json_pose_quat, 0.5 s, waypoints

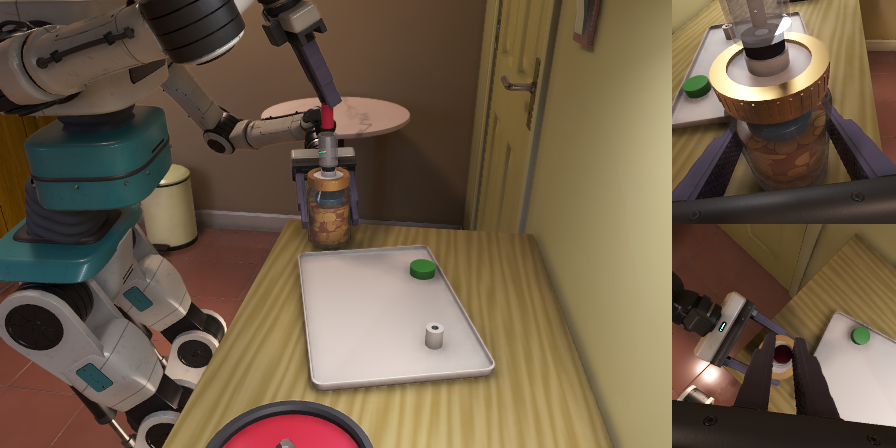R 458 -38 274, 40 19 -90, 43 -90 0, 19. L 456 -55 49, 8 -88 -47, -100 -9 0, 83. Camera 451 -967 481, 2 90 -44, 100 -2 -1
{"right": {"position": [0.458, -0.038, 0.274], "rotation": [0.049, -0.950, -0.215, -0.221], "gripper": 0.019}, "left": {"position": [0.456, -0.055, 0.049], "rotation": [0.349, 0.632, -0.577, 0.382], "gripper": 0.083}}

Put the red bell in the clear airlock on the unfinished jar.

{"right": {"position": [0.460, -0.038, 0.260], "rotation": [0.048, -0.953, -0.202, -0.222], "gripper": 0.014}, "left": {"rotation": [0.348, 0.633, -0.578, 0.380], "gripper": 0.082}}
